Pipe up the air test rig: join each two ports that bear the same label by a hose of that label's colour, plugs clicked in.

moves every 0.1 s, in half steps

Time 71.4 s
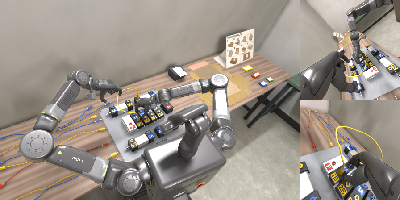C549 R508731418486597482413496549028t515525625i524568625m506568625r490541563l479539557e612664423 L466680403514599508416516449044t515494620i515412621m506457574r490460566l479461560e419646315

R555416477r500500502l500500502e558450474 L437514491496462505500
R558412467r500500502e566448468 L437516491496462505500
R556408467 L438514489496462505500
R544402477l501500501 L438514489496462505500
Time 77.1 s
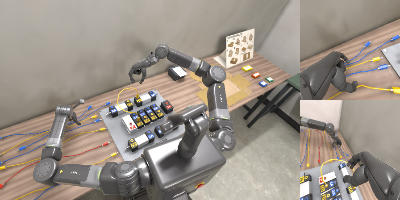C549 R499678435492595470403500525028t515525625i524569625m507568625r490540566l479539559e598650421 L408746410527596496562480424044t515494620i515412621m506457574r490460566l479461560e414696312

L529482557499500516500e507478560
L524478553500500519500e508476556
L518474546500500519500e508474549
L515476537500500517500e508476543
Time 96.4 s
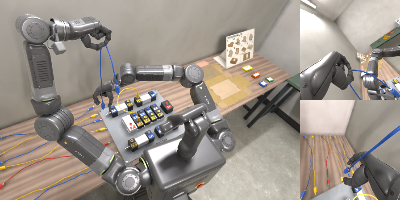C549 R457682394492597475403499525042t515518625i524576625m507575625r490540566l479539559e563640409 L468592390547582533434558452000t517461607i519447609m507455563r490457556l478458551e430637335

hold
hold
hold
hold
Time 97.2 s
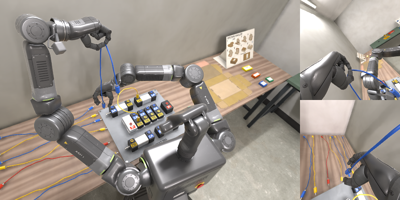C549 R457682394492597475403499525042t515518625i524576625m507575625r490540566l479539559e563640409 L468592390547582533434558452000t517461607i519447609m507455563r490457556l478458551e430637335

hold
hold
hold
hold
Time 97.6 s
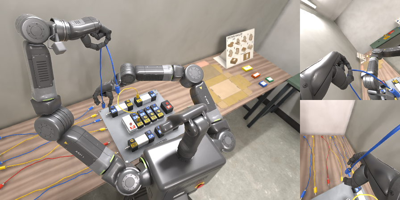C549 R457682394492597475403499525042t515518625i524576625m507575625r490540566l479539559e563640409 L468592390547582533434558452000t517461607i519447609m507455563r490457556l478458551e430637335

hold
hold
hold
hold
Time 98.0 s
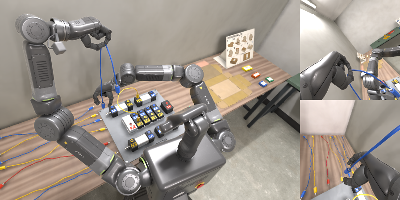C549 R457682394492597475403499525042t515518625i524576625m507575625r490540566l479539559e563640409 L468592390547582533434558452000t517461607i519447609m507455563r490457556l478458551e430637335

hold
hold
hold
hold
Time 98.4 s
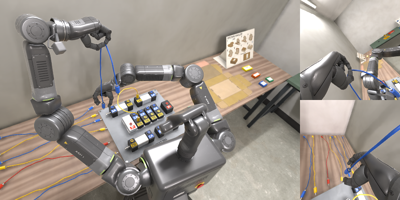C549 R457682394492597475403499525042t515518625i524576625m507575625r490540566l479539559e563640409 L468592390547582533434558452000t517461607i519447609m507455563r490457556l478458551e430637335

R503500497t500505500i500496500m500495500
R505502498
Rt500505500i500496500m500495500
Rt500505500i500496500m500495500
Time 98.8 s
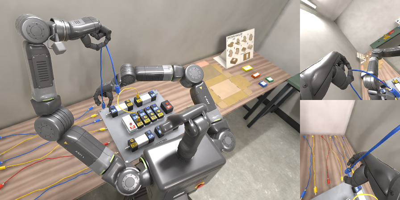C549 R457683394492597475403499525033t515523625i524572625m507571625r490540566l479539559e563640409 L468592390547582533434558452000t517461607i519447609m507455563r490457556l478458551e430637335

R503498499t500505500i500496500m500495500
Rt500505500i500496500m500495500
Rt500505500i500496500m500495500
Rt500505500i500496500m500495500
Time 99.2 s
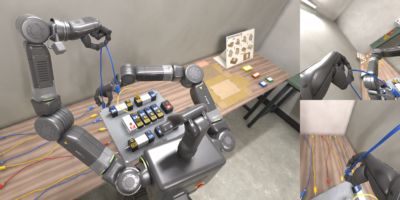C549 R457683394492597475403499525022t516529625i524567625m507564625r490540566l479539559e563640409 L468593390547582533434558452000t517461607i519447609m507455563r490457556l478458551e430637335

Rt499505500i500496500m500495500
Rt499505500i500496500m500495500
Rt500505500i500496500m500495500
Rt500501499i500496500m500500499
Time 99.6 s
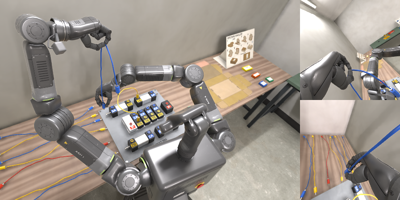C549 R457683394492597475403499525013t515533625i524562625m507560626r490540566l479539559e563640409 L468592390547582533434558452000t517461607i519447609m507455563r490457556l478458551e430637335

Rt500500499i500496500
Ri500495500
Rt500506499i499499500m499497500
Rt501514496i499497498m499494498r500501498l500500498
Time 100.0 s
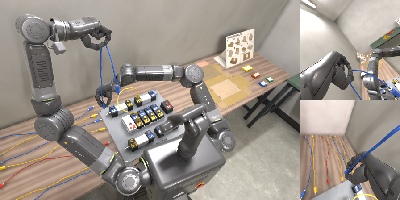C549 R457683394492597475403499525012t515532625i524558626m506560625r490540566l479539559e563640409 L468592390547582533434558452000t517461607i519447609m507455563r490457556l478458551e430637335

Rr500500497
Rt502513496i499495498m500494497r500500497l501500497
Rt501514496i499493498m500493497r500500497
Rt501515495m500492497r500500497l501501498
